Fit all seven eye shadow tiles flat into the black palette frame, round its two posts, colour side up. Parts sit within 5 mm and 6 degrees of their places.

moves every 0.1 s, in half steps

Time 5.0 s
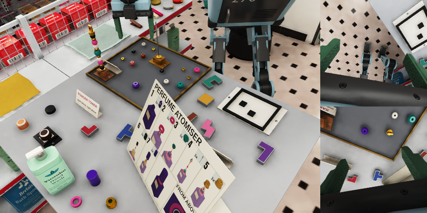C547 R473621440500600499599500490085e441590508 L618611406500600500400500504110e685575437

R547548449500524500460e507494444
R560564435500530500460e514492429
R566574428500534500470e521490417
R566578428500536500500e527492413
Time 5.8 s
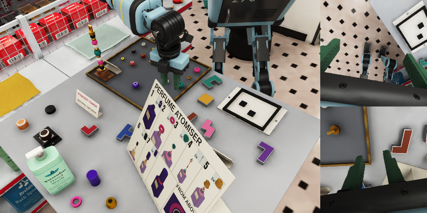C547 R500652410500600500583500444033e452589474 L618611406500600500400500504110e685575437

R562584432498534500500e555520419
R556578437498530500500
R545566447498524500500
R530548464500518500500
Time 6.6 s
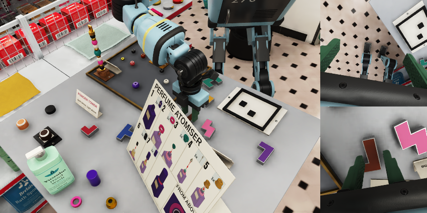C547 R513671396500600500567500426033e467597455 L618611406500600500400500504110e685575437

hold
R496512500
R494524502
R496522502
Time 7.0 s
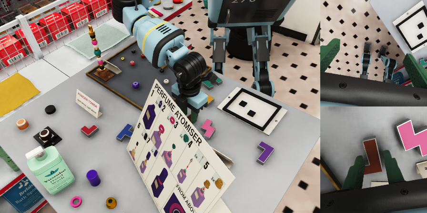C547 R512674397500600500568500426033e467598455 L618611406500600500400500504110e685575437

R500512500
hold
hold
R500500500500500500467
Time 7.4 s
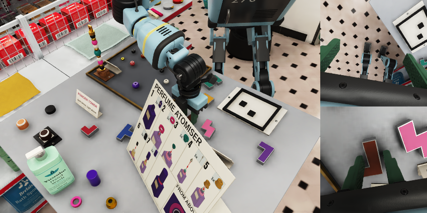C547 R513675396500600500568500426033e467599455 L618611406500600500400500504110e685575437

hold
hold
hold
hold
hold
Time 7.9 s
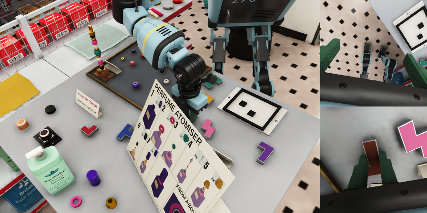C547 R513675396500600500568500426020e467599455 L618611406500600500400500504110e685575437

R500482500
R500466500
R508466502500494500500e500478500
R522474505500486500500
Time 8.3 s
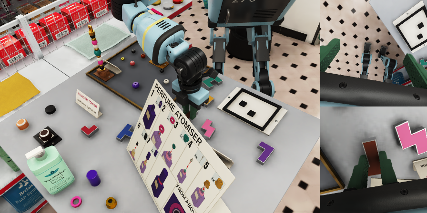C547 R514669397500600500570500428020e466597455 L618611406500600500400500504110e685575437

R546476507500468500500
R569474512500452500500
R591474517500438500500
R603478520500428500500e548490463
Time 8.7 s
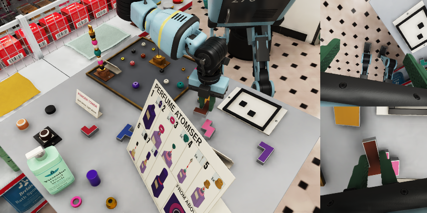C547 R530664400500600500592500460020e471594451 L618611406500600500400500504110e685575437

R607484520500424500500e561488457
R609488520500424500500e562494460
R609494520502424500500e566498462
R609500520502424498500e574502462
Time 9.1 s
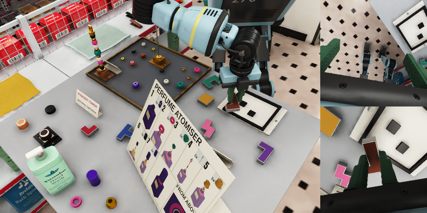C547 R550662404499600500600501509020e485593442 L618611406500600500400500504110e685575437

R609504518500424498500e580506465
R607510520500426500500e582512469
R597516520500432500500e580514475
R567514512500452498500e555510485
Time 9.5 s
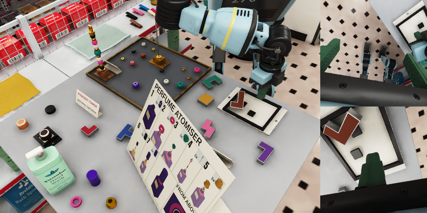C547 R575665408499600501577500563000e502595435 L618611406500600500400500504110e685575437

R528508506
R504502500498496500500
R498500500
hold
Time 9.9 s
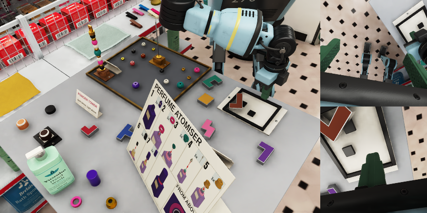C547 R576665409500600500574501567000e506595434 L618611406500600500400500504110e685575437

R500500500500500500500
R500500500500500500533
R492498502502510498500
R482494503504524498500
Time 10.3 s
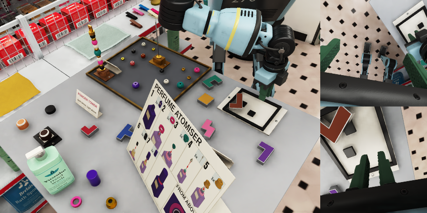C547 R576665409500600500576500565016e505595434 L618611406500600500400500504110e685575437

R462494506508552496500
R443498509512578493500e439502518
R431506512516590493500e426504526
R431512512518592495500e430510528
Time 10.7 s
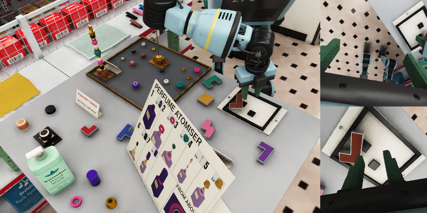C547 R563665411507599508599492511033e493596438 L618611406500600500400500504110e685574437

R447516509514572499500
R468514506510546501500
R486508503506522500500
hold
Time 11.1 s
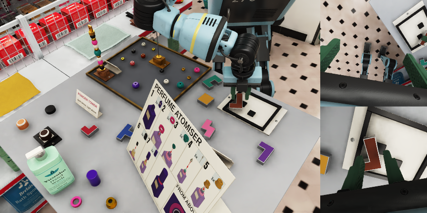C547 R557667412511599512598492480033e485598442 L618611406500600500400500504110e685575437

R498500500
R500500500500500500500
hold
R500502500
R502514502498500500500
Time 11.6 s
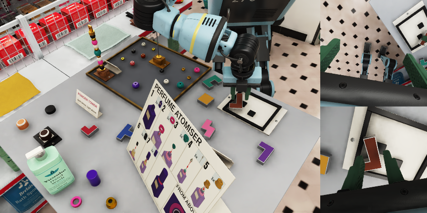C547 R557668412511599512598492480033e485598442 L618611406500600500400500504110e685575437

R502530502496500500500
R502530502
R502516502
hold
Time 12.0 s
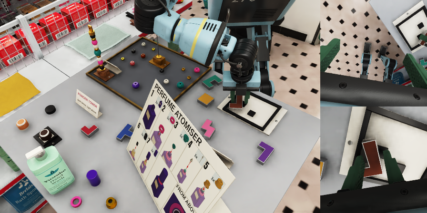C547 R557672412511599510598491480033e485601442 L618611406500600500400500504110e685575437

hold
R500500500500500500467
hold
R500502500
hold
